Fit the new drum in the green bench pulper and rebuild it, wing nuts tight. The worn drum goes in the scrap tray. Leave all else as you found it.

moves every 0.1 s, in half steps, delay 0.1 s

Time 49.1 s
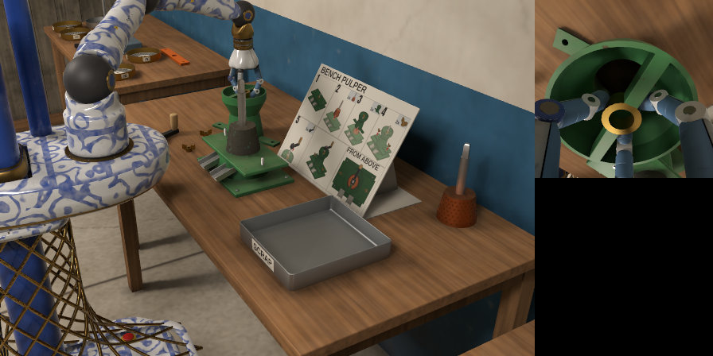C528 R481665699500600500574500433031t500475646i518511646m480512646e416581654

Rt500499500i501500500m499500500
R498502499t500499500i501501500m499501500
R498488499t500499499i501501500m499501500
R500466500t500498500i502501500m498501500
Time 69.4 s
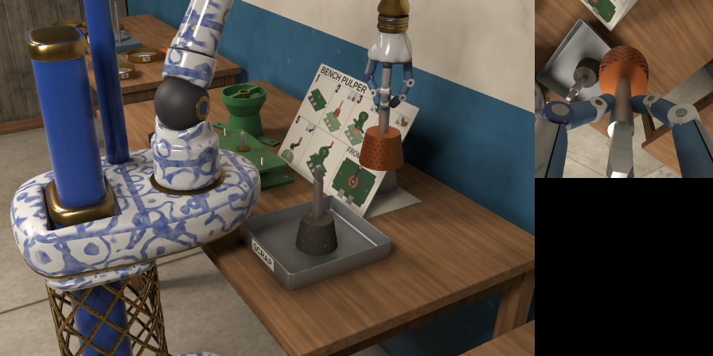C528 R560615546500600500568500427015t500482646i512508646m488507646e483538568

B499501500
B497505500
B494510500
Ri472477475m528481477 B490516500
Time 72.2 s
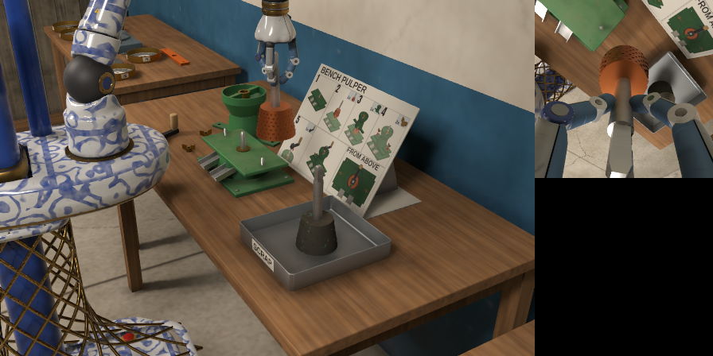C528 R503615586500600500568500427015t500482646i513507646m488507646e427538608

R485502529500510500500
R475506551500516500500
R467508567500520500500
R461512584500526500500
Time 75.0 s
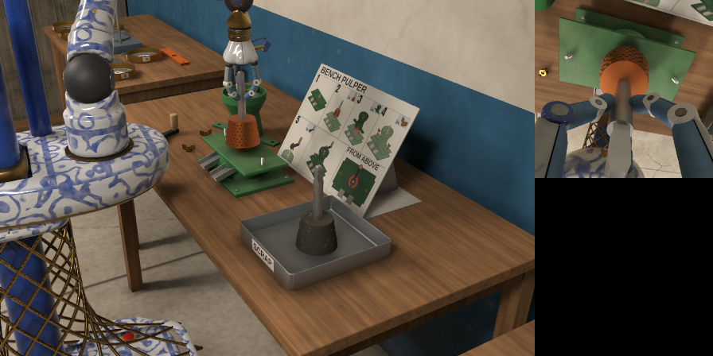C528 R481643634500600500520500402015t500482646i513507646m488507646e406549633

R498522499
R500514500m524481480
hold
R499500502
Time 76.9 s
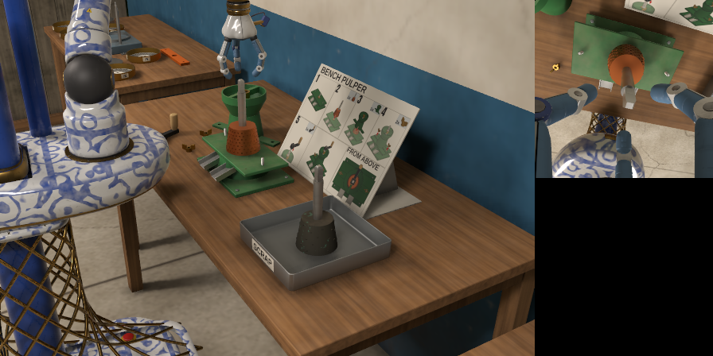C528 R481625637500600500523500403064t500460647i534520646m466520646e402545628

R500532596499472502500
R499548604500470500500
R498554606503470499500e515546548
R498558607502468501500
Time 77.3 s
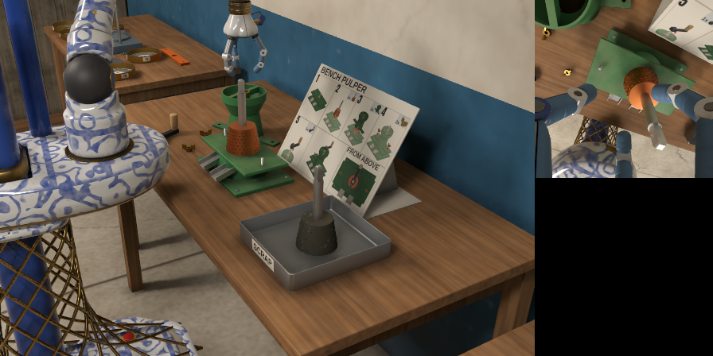C528 R481630656500600499541499409064t500460647i535520646m465520646e404551635

R499560608502468501500
R499560608503468499500
R498556606503470499500
R498550595502472501500
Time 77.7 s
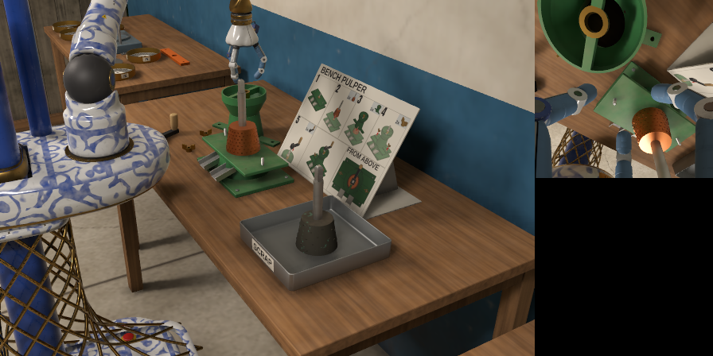C528 R481643679500600499561499421064t500460647i535520646m465520646e409563645

R500546583504476501500
R502534560504482499500e519544519
R501520539503488499500
R500508517
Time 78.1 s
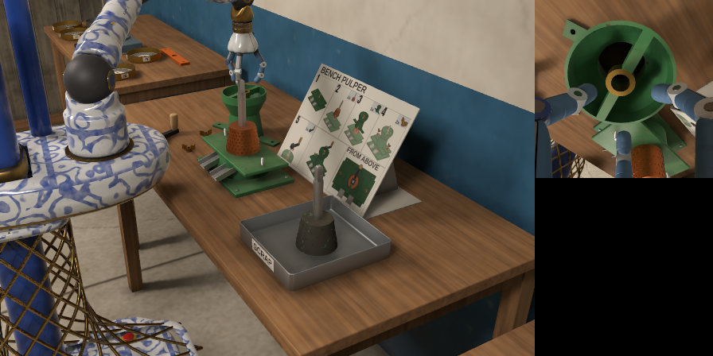C528 R481652696500600499574500433064t500460647i535520646m465520646e415574651

R501502504
hold
hold
R500512500t500505500i496498501m504498501
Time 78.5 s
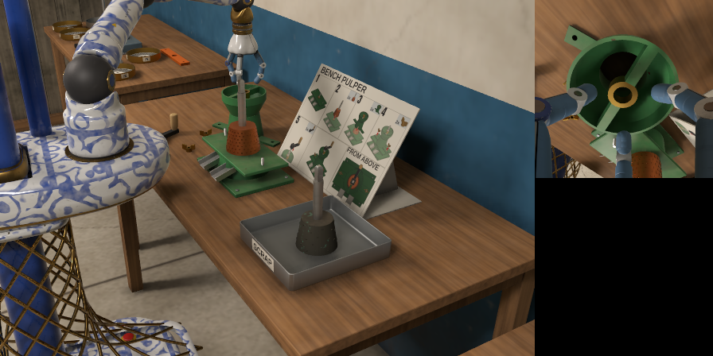C528 R480653699500600500575500434064t500460647i535520646m465520646e416576652

R500524500
R500538500t500505500i496497500
R500542500t500505500i495497500m505497500
R501538498t500505500i495497500m505497500
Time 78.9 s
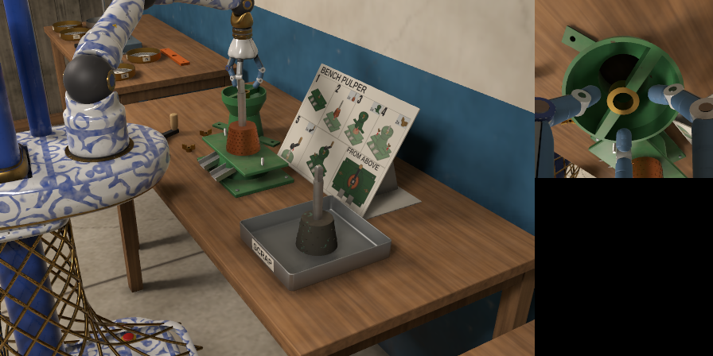C528 R480657699500600500575500434057t500464647i532519647m468519647e416578653

R500526500t500505500i495497500m505497500
R498514499t500505500i495497500m505497500
Rt500505500i495497500m505497500
Rt500505500i495497500m505497500
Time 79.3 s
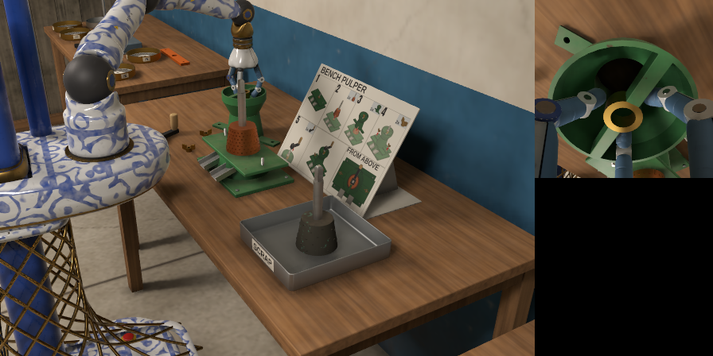C528 R480664699500600500575500434043t500471647i526515647m474515647e416580654

Rt500505500i495497500m505497500
Rt500500499i499499500m505497500
Rt500500499m506496499
Rt500502499i498498499m502498499
Rt500513496i485491493m514491493
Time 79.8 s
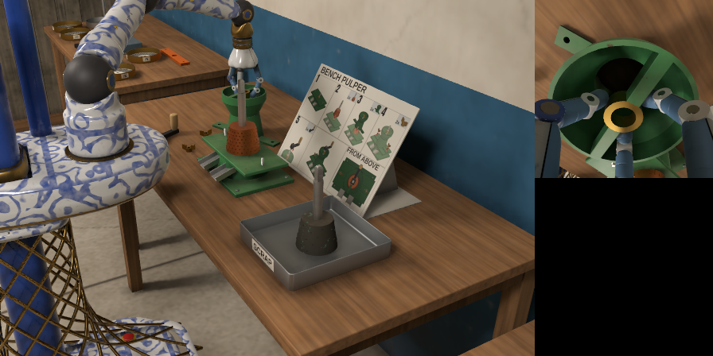C528 R480664699500600500575500434036t500473647i523513647m479513648e416580654

Rt500521491i475486486m523486486
Rt500522490i474485485m525485484
hold
Ri475484485m525484484
Rt500522490
Ri474483484m525483484
Rt500523489m526483483
R502496501i473482483m527482483
Rt500524489i473482482m527482482
Rt500525487i471481480m529481480
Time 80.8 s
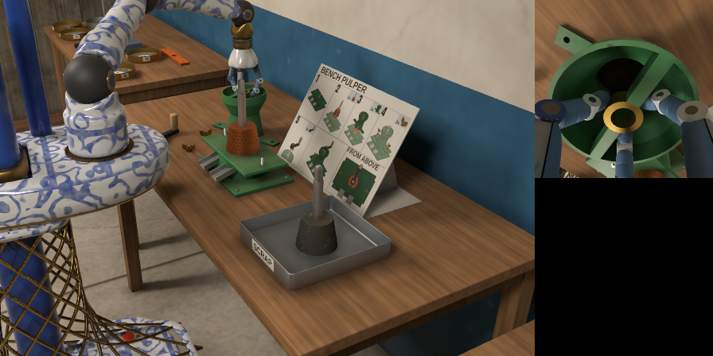C528 R480664699500600500575500434031t500476646i520513646m481512646e416580654

Rt500527486i470480478m530480478
Rt500528485i468479477m532480477
R501486498
R499468497m531480477
R498438493
R500404483500502500500e489458483
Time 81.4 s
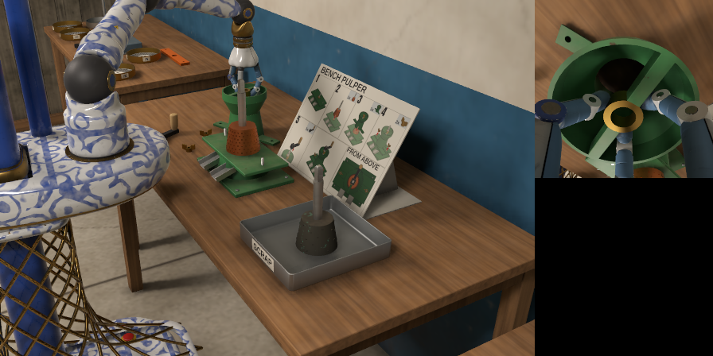C528 R481662699500600500575500434031t500476646i520513646m481512646e416579653

R500384470500506500500
R500376458500508500500
R500376447500508500500
R501378437500510500500i469478477
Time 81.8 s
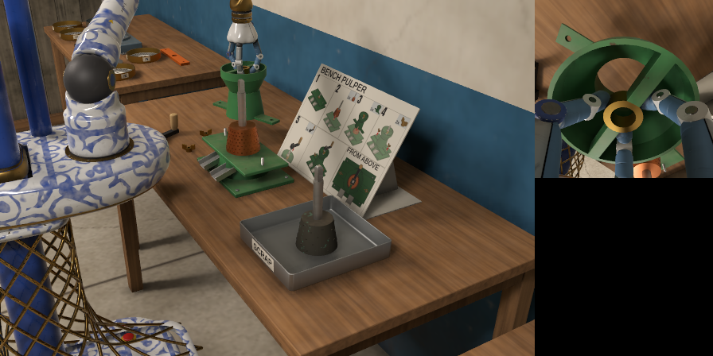C528 R480641693500600500573500432031t500476646i520513646m481512646e413568648

R501386426500512500500e481440457
R499392419497512501500
R500394417497514501500
R501394415498514499500
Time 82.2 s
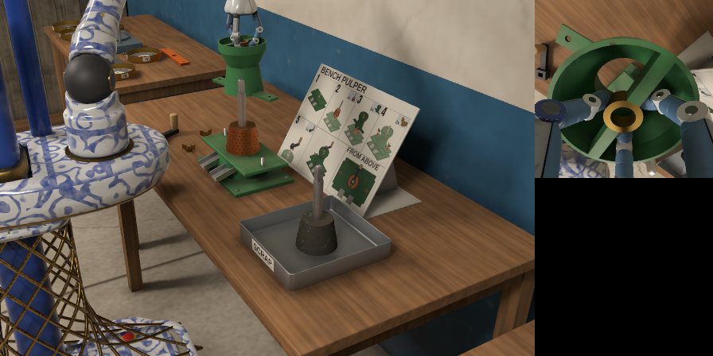C528 R481617678500600501567500426031t500475646i520512646m481511646e409555638

R500398411498514499500
R500402406500514500500
R500416398499516502500e487460447
R502436388497518501500i469477477m531480478
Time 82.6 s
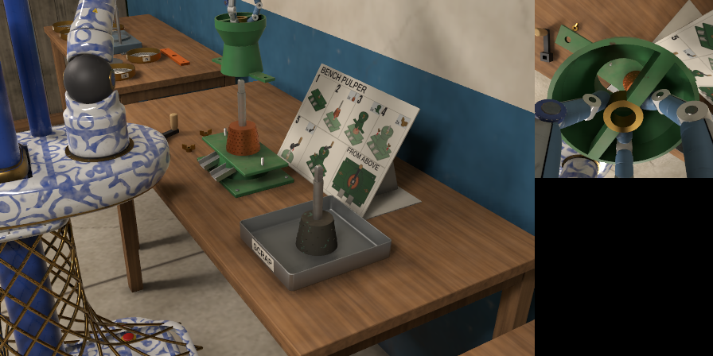C528 R481597660501600501560500420031t500475646i520512646m481511646e407543626

R502462394497518501500
R500484411498516499500
R500518436498510499500
R500554466
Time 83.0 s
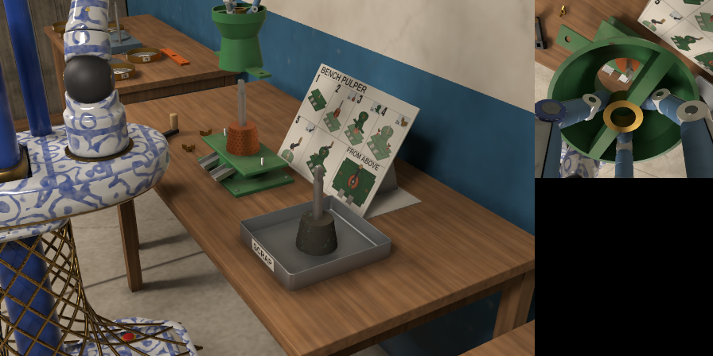C528 R481589640500600501550501413031t500475646i520512646m481511646e404536615

R501582485498502499500
R499598496
R499600497e501516528
R498592499500500500500e506518532
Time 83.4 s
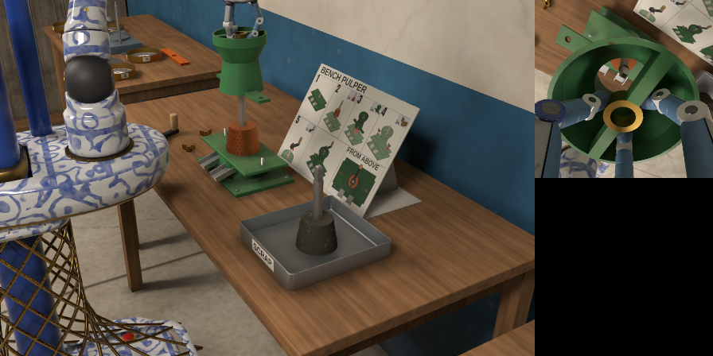C528 R481603634500600500547500412031t500475646i520512646m482511646e402536615

R500574500
R499552497
R499528497i469476477m530480478
hold
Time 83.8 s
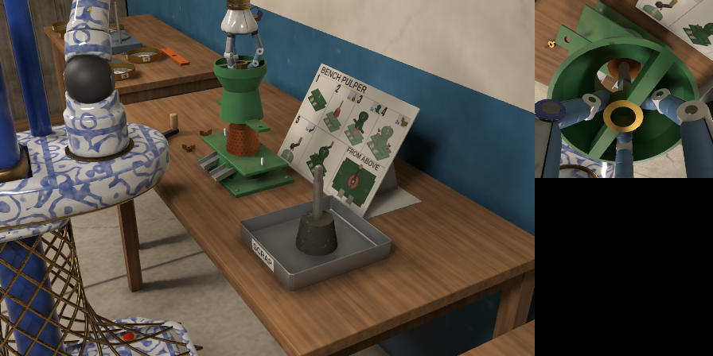C528 R481623634500600500547500412031t500475646i520512646m482511646e404540621

R500496500
hold
hold
R499508497502500501500
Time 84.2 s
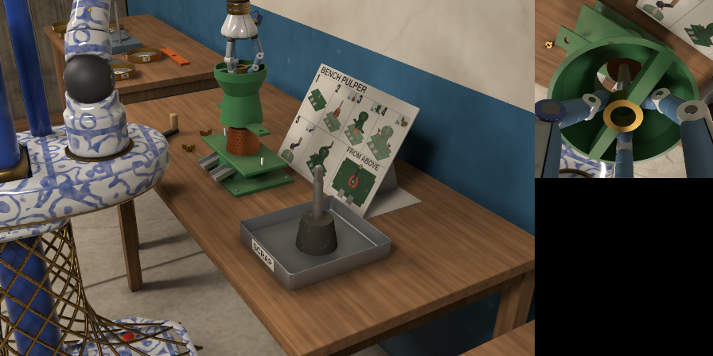C528 R481625634500600500547500412031t500475646i521512646m482511646e404540621

R498522495504498499500
R498536495
R499542497
R500538500
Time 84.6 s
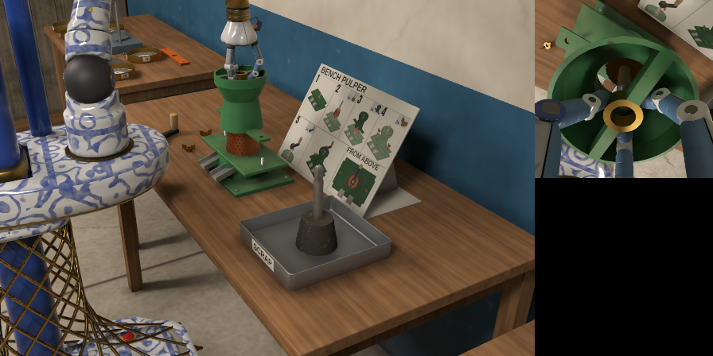C528 R481630633500600502548501412031t500475646i521512646m482511646e405540622

R500530500i469477476m529480479
R499522497
R499518497
R500508500
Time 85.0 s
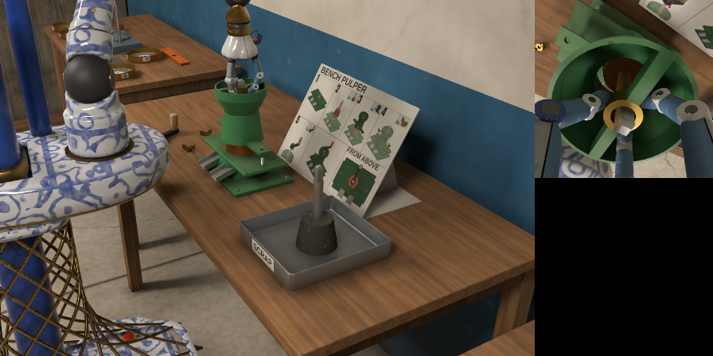C528 R481638633500600501548501412031t500475646i521512646m482511646e407542624

hold
hold
hold
R498498499
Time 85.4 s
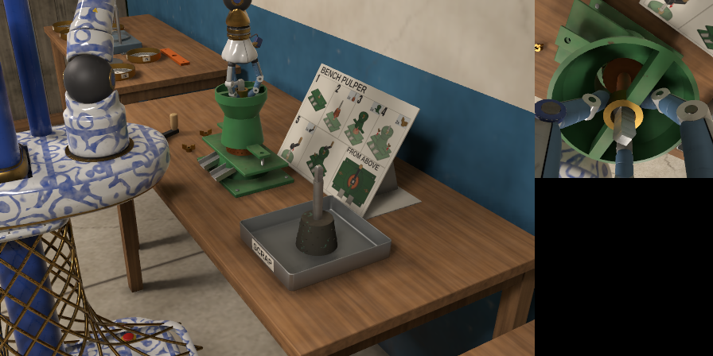C528 R481640633500600502548501412031t500475646i521512646m482511646e408543625

R498504499502500501500
R498510499
R500516500m528480480
R500520500
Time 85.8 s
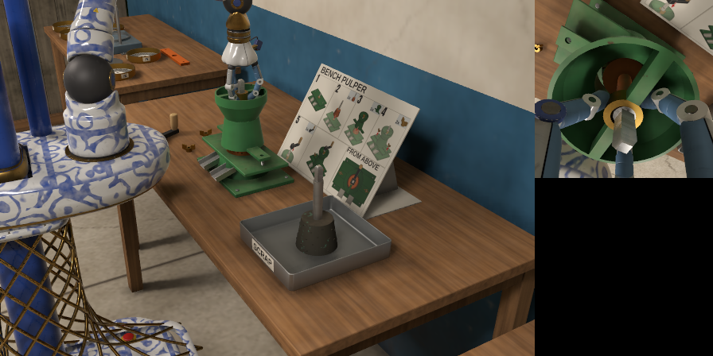C528 R481643633500600502548502412031t500475646i521512646m482511646e408543625

R499518497
R498512499
R500506500
hold
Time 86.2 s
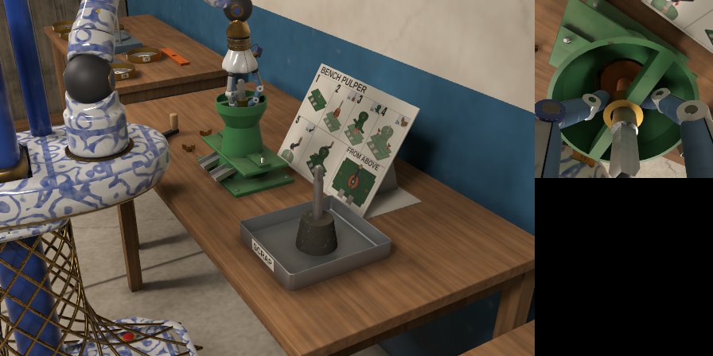C528 R481647633500600502548502412031t500475646i521512646m482511646e410544627

hold
R498504499t500522490i475482484m522484487
Rt500508497i491493496m508494496
Rt500499500i500500501m499500500
R500500500500500500500t500499500i501500500m499501500e496504505
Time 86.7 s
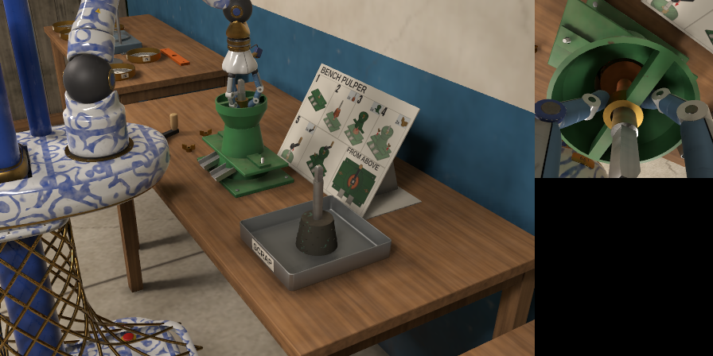C528 R481647633500600502548502412031t500475646i521512646m482511646e410544627

R500486500t500499500i501501500m499501500
R500466500t500498500i502501500m499501500
R498438499t500496500i504502500m495502500
R500416500t500496500i504502500m493503500
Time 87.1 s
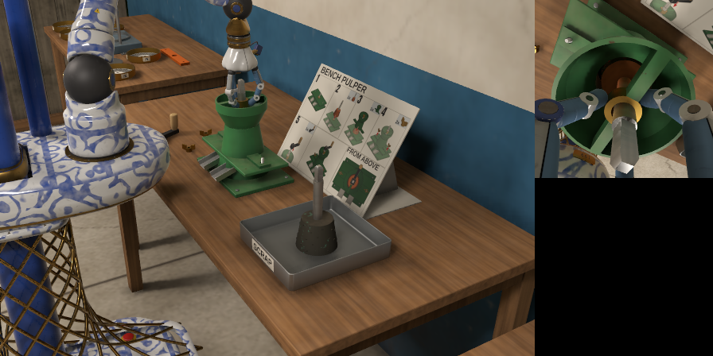C528 R481644633500600502548502412037t500472647i523513647m479513647e409544626

R499414502t500498500i503501499m495502500
R495426507i501501499
R487452523t500501500e481496495
R479480541499502502500
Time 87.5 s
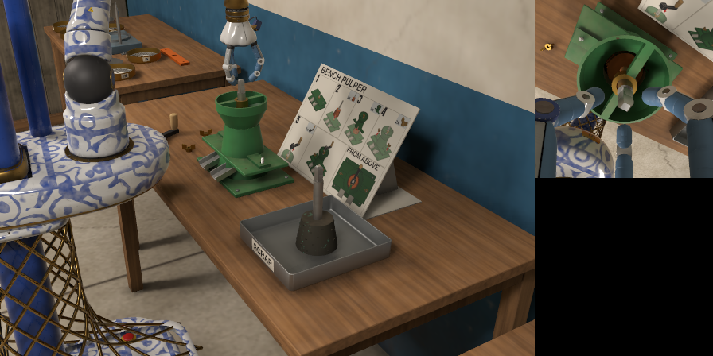C528 R481629633500600503548502412045t500469647i526515647m474516647e404539619

R470516561
R463542574501502503500
R460564581501504503500
R460574581501504503500
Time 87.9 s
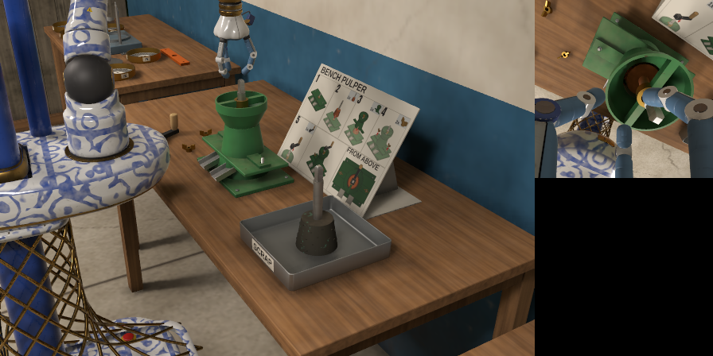C528 R474629646499600502547503412045t500469647i526515646m474516647e400541624

R459582579
R460586577501502503500e487546553
R462586576503504503500e489552554
R463588574
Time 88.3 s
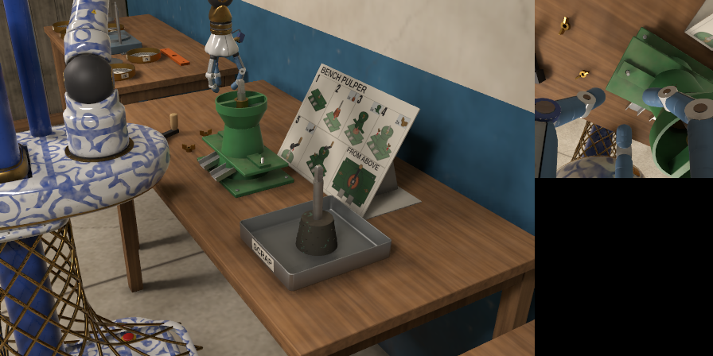C528 R467643661498600502545503411045t500470647i526515646m474516647e398550635

R464588572504502501500
R463588574504504501500
R463590574
R463588574501502503500
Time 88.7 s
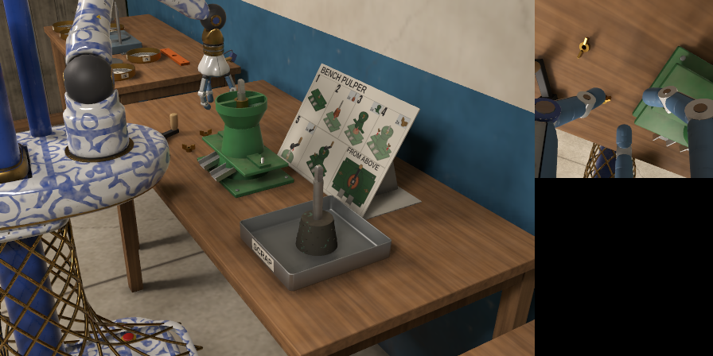C528 R458664679496600503542504409045t500470647i526515646m474516647e396563646

R466578566501502503500e495566538
R471568558504502501500
R479550541
R488532528
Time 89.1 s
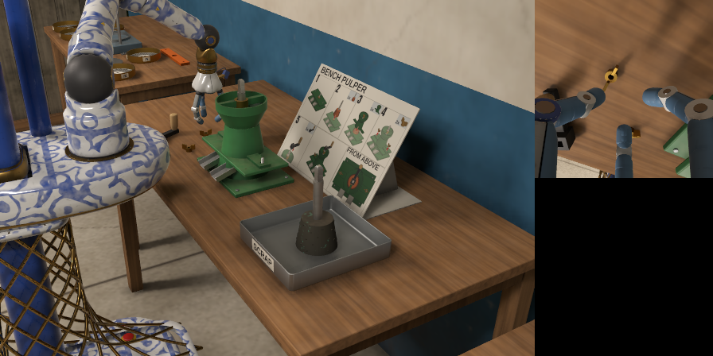C528 R451681693495600503541505409045t500470647i526515646m474516647e395576654

R493516513502502501500
hold
hold
hold
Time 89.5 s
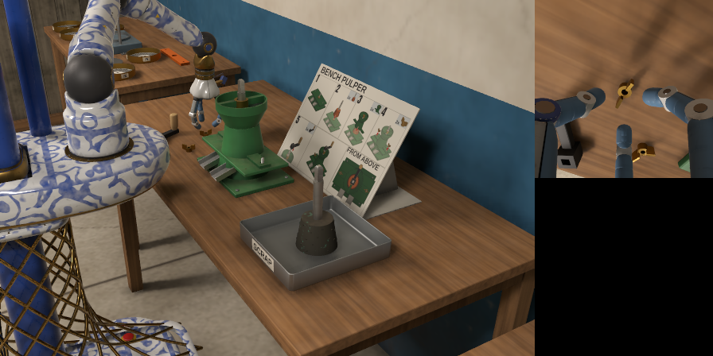C528 R449686697494600504540506408045t500470647i526515646m474516647e396580655

R502510501t500503500i498499500m502498500
R502522501500498500500t500505500i496498500m504497500
R502534501t500505500m504497500
R502540501t500505500i496498500m504498500
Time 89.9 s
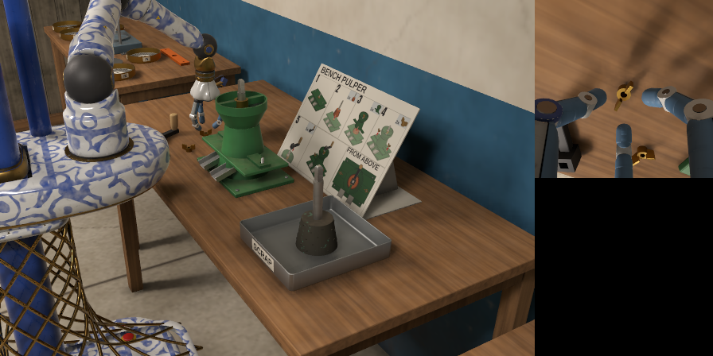C528 R449688697494600504540506409041t500472647i525515646m475514647e396581656

R502536501t500505500i496498500m504498500
R500526500t500505500i497498500m504498500
R500512500t500505500i496498500m504497500
Rt500505500i497498501m504497500
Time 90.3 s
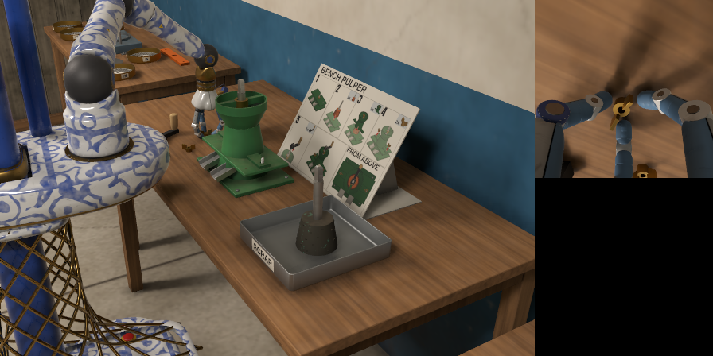C528 R449695697495600504541506409030t500478647i520512646m480512647e398585657

Rt500505500m504498500
Rt500505500i497498501m505498500
Rt500505500i497498501m505498500
Rt500501500i497498501m505497500
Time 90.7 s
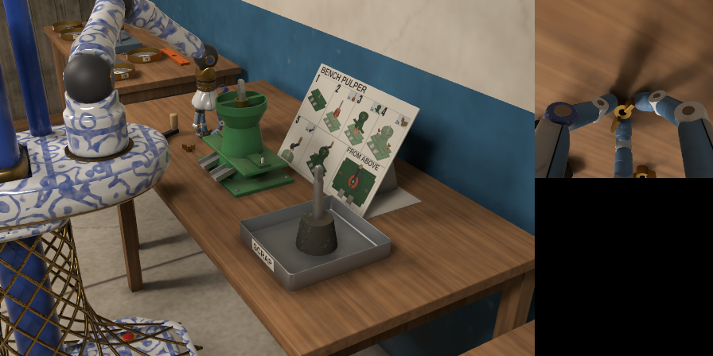C528 R450695697495600504541506409020t500484647i517510646m484509647e398585657

Ri496497500m500500499
Ri496497500m500500499
Ri496497500
Rt500505498i498498499m505496498
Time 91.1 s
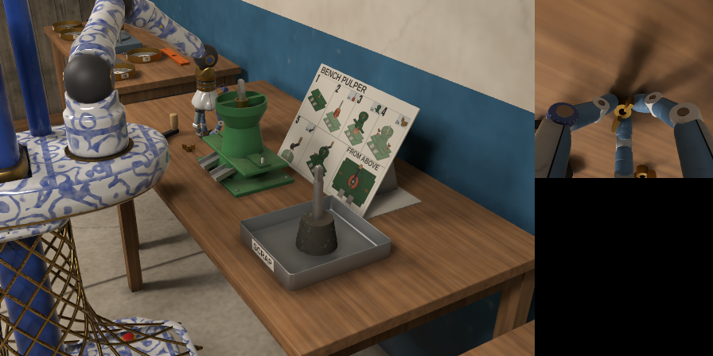C528 R449695697495600504541506409017t500484647i514509646m485509647e398585657

Rt500509496i495496497m511493495
Rt500513494i491494494m515490492
Ri490494494
R500500500m512490493
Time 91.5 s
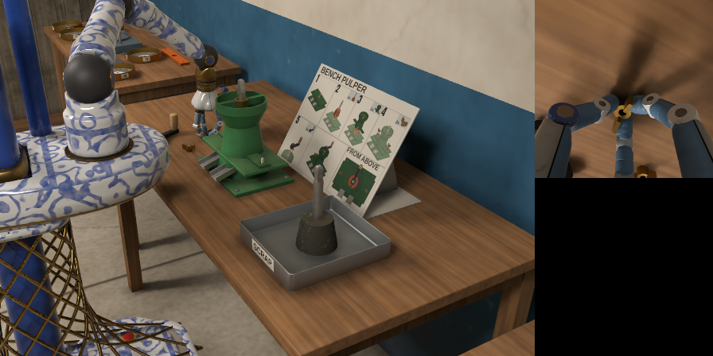C528 R449695697495600504541506409013t500486647i511507645m487509646e398585658

R500494500
R501478496
R503462491e490478492
R514440473500504500500e491460484
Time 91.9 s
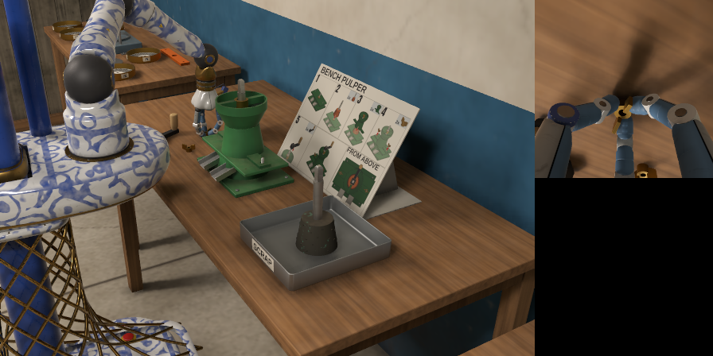C528 R449694697494600504541506409012t500486647i511507645m487509646e398584657

R525424454500506500500e496442475
R533410437500508500500e501430467
R538404429498508499500i491495495m511489493e503428463
R540400425498508499500e504430459
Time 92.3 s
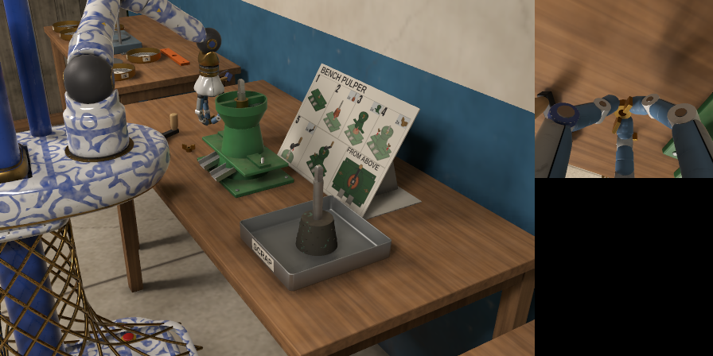C528 R454679688495600505537507407012t500486647i511507645m487509646e397573652

R540400425497510501500e505434455
R539400427497510501500e508440454
R542400426498510499500e506444453
R540402425498510499500e508448454
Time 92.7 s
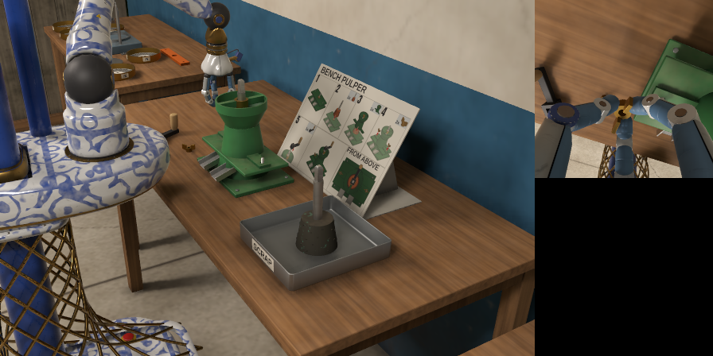C528 R462658672495600505531507405012t500486647i511507645m487508646e398558642

R540404423497510501500e511452453
R543404422497510501500i492495496m511488493e512458453
R544408420498510499500e514462454
R545410416498510499500e516466455
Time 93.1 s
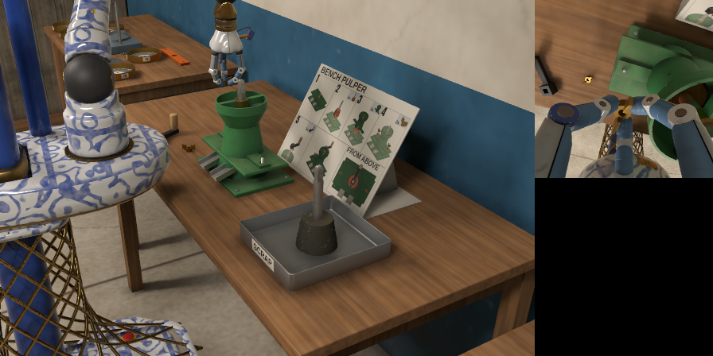C528 R471637656495600506524507403012t500486647i511507645m487508646e400547632

R546420412497510501500e523472459
R551446406497512501500e530482468
R553480400498512499500e539490480
R552522402500512500500e549502494
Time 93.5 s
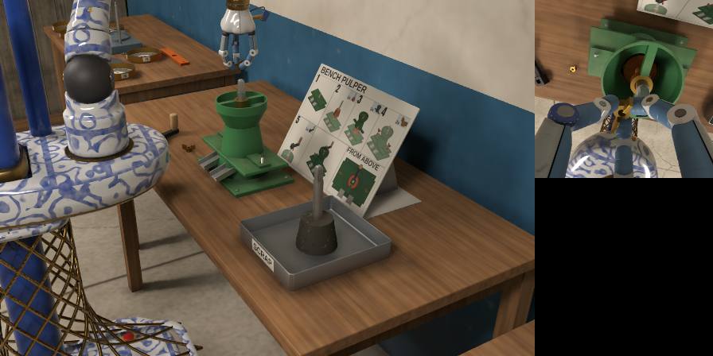C528 R479622640496600506517507402012t500486647i510507645m487508646e405541623

R550558408500512500500t499512494i494495496
R546582414498510499500
R542592419498510499500
R536600430498508499500
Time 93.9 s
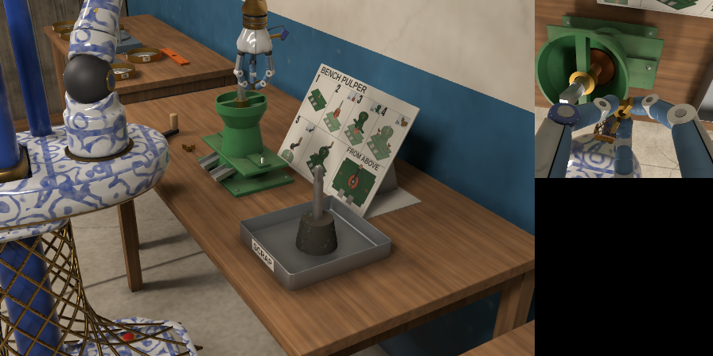C528 R490629619496600506508507401012t500486647i511507645m487508646e417543623

R531606439498508499500
R525602449501506498500e570546512
R517594464501506498500e560544511
R505574491e536532513
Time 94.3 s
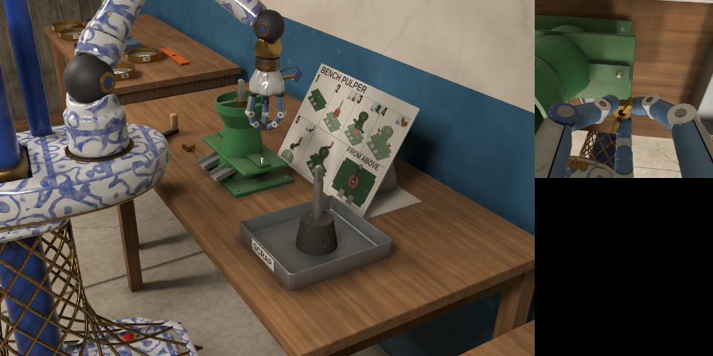C528 R498653604496600506502506400012t500486647i511507645m487508646e434552625

R491552518t499512494i495495497
R482528532
R482510532
R489502519
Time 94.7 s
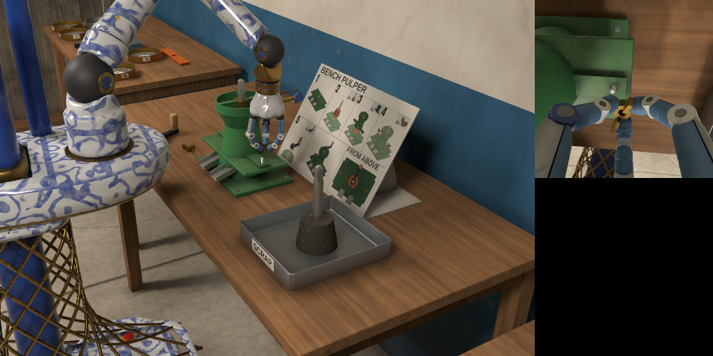C528 R497666606496600506500506400012t500486647i511507645m487508646e438557628

R495500507
hold
hold
R499512502500502500500
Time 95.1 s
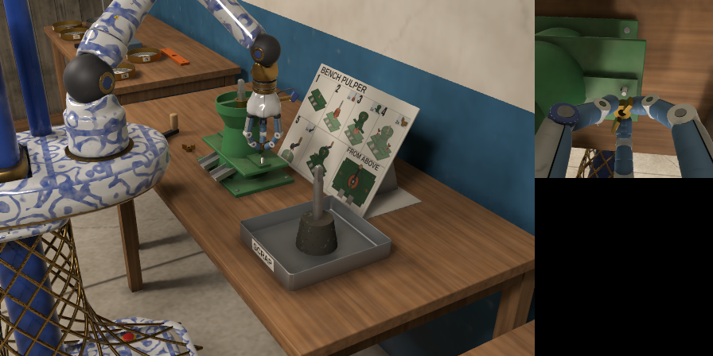C528 R495666608497600506500506400012t500486647i511507645m487508646e436556629

R501524503
R502528501t499513494i496496498m511488493
R500526500
R498520499
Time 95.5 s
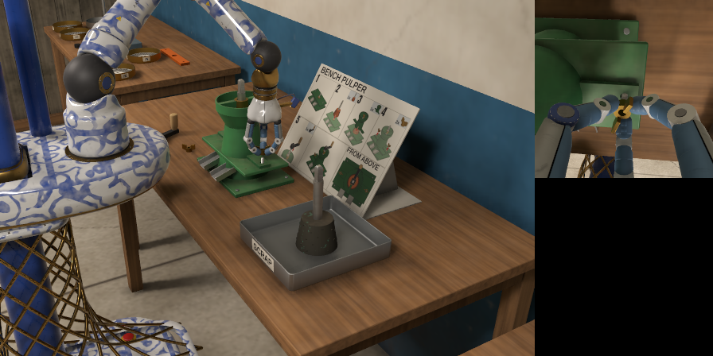C528 R496670609497600506499506400012t500486647i511507645m487508646e438558630

R500514500
R502510501
R500510500t499513493
hold
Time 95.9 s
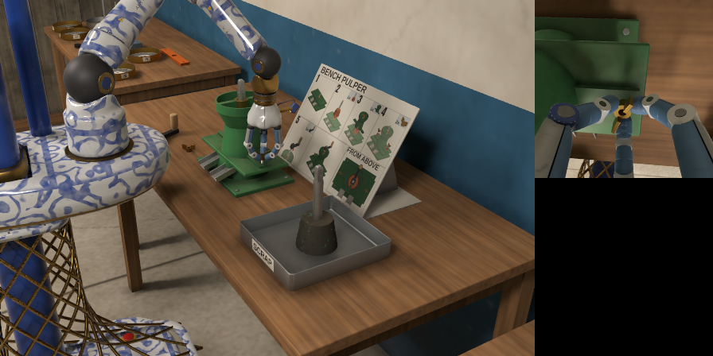C528 R496674609497600506499506400013t500486647i511507645m487508646e440560630

hold
hold
R500504500t499506497i498498499m506493497
R500508500t500500501i499500500m500499500
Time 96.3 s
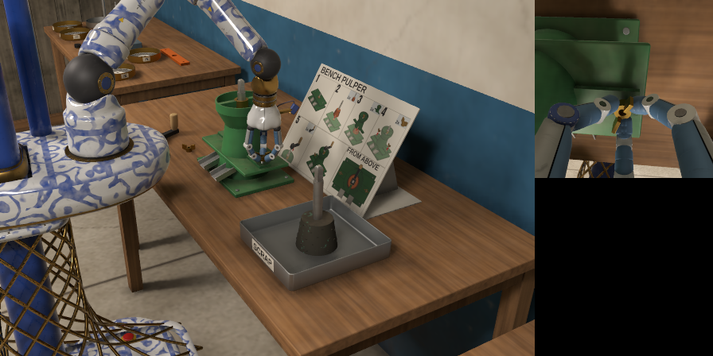C528 R496674609497600506499506400013t500486647i511507645m487508646e440560630

Rt500499500i501500500m499500500
Rt500499500i502501500m498501500
Rt500498499i503501500m498501500
R500500500t500497500i503501500m497501500
R499486496t500491500i509504501m492504500
